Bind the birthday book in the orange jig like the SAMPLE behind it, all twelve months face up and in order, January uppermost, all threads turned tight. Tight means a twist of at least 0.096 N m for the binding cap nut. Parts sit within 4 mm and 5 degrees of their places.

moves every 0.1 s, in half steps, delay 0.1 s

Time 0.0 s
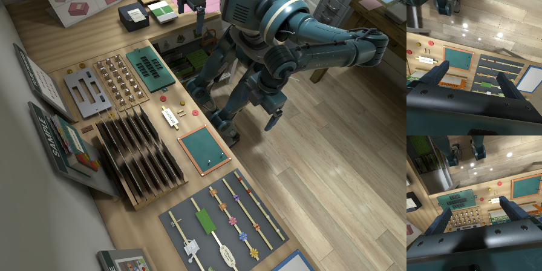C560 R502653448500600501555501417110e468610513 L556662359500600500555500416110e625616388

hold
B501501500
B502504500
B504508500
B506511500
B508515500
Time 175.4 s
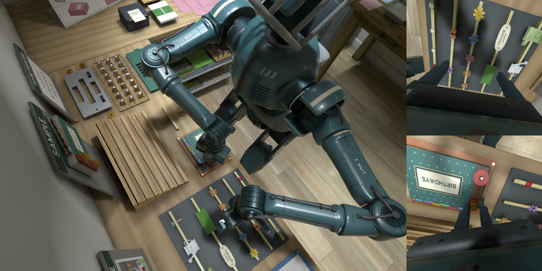C560 R527724346500600500581500441021e476653398 L546710290500600500416500446110e620645279

R500500500500610500500
R500500500500610500500
R500500500499610497500
R500500500499610497500
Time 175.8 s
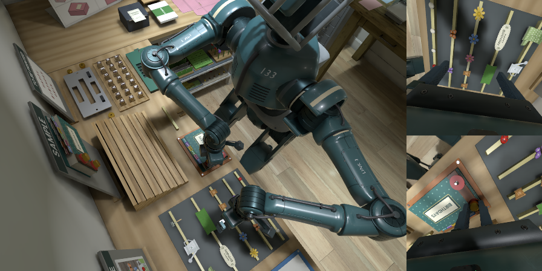C560 R527724346500600500511500401021e476655399 L546710290500600500416500446110e620645279

R500500500500610500500
R500500500500610500500
R500500500500610500500
R500500500500612500500
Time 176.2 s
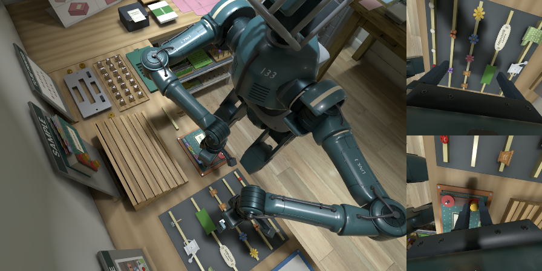C560 R527724346500600500435500424021e476657399 L546710290500600500416500446110e620645279

R500500500498610499500
R500500500499608497500
R500500500501608498500
R500500500501610498500
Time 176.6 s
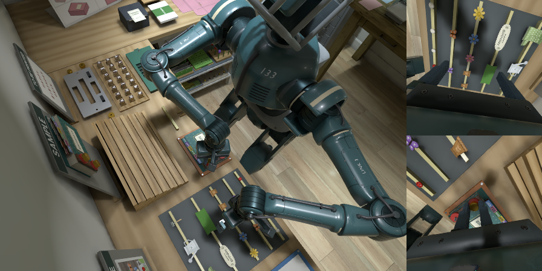C560 R527724346500600500400500497021e476660400 L546710290500600500416500446110e620645279

R500500500500612500500
R500500500500612500500
R500500500500608500500
R500500500498602499500
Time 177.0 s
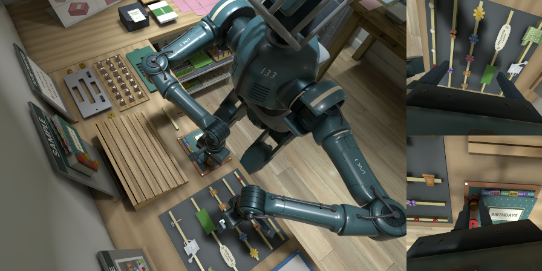C560 R527724346500600500431500572021e476663400 L546710290500600500416500446110e620645279

R500500500498590499500
R500500500501564498500
R500500500501530498500
hold
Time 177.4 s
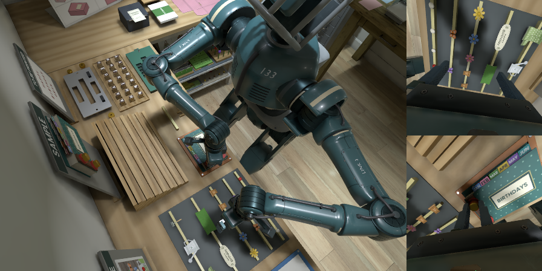C560 R527724346500600500488500599021e477666401 L546710290500600500416500446110e620645279

hold
R500500500500500500490
hold
hold
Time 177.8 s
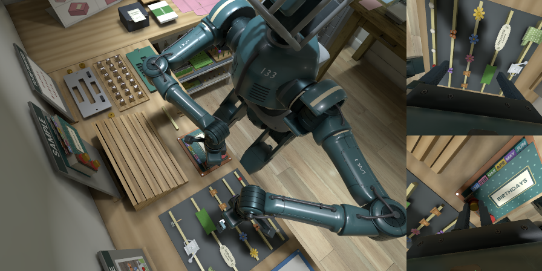C560 R527724346500600500491500600021e477666401 L546710290500600500416500446110e620645279

hold
R500500500500510500500
R500500500500528500500
R500500500500540500500
R500500500500544500500
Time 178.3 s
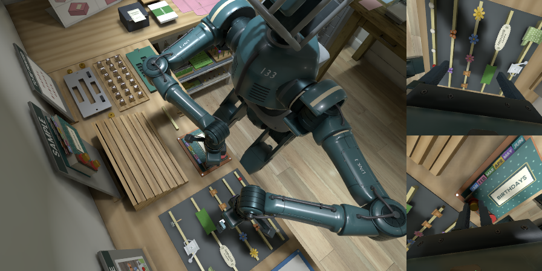C560 R527724346500600500500500600020e477667401 L546710290500600500416500446110e620645279

R500500500500534500500
R500500500500516500500
hold
hold
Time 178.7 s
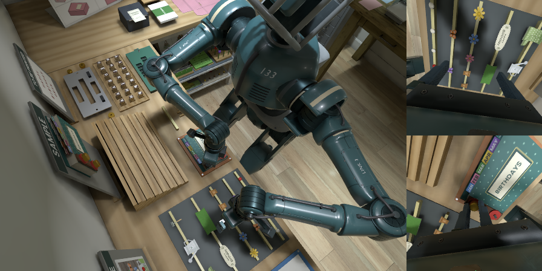C560 R527724346500600500523500597020e477668401 L546710290500600500416500446110e620645279

hold
hold
R500500500500502500514
hold
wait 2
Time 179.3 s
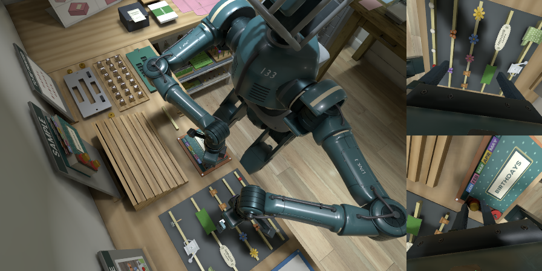C560 R527724346500600500524500597033e477668401 L546710290500600500416500446110e620645279

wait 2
R500492500
R500478500
R500456500
R502434501
